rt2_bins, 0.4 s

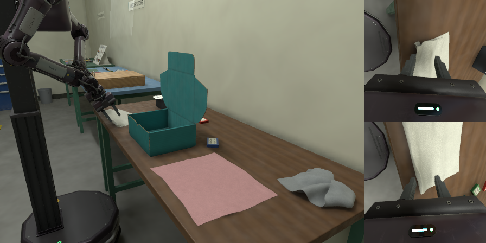R 276 -89 45, 47 0 -88, 88 0 47, 42. L 277 140 45, 47 0 -88, 88 0 47, 42. Base. Camera -10 -1341 446, 46 83 -33, 87 -49 0

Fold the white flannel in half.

0 133 128 152 127 161 128 151 134 128 153 128 161 128 152 128 128 128
